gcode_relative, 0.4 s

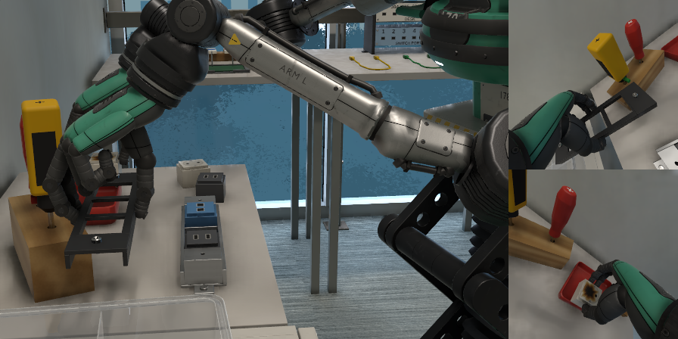R 570 -220 93, 0 0 -100, 97 -24 0, 40, tips 15 19 124, 24 74 125, 6 74 125, -10 43 56, -22 41 51. L 607 108 132, -1 0 -100, -97 24 0, 51, tips 15 -14 124, 24 -80 125, 7 -80 125, -10 -43 56, -22 -42 51. Base. Camera 690 822 394, -31 -90 -30, -94 33 -1

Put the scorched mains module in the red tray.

T1 G91 G1 X27.0 Y-32.1 Z-7.3 A-0.5 B0.1 C0.1 S25.0
T2 G91 G1 X0.0 Y0.0 Z0.0 A0.0 B0.0 C0.0 S35.9
